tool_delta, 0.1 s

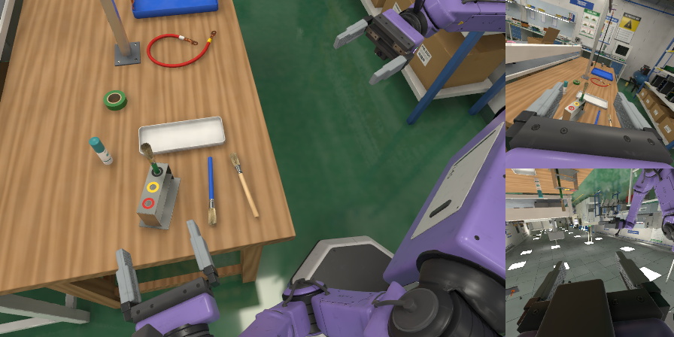R 219 434 489, -81 7 -58, 59 11 -80, 94. L -119 462 129, -38 7 92, 92 -12 38, 94. Camera 750, 3 87 49, 100 -3 0

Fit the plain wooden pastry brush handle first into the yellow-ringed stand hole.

R530503502500500500500 L470496502500500500500
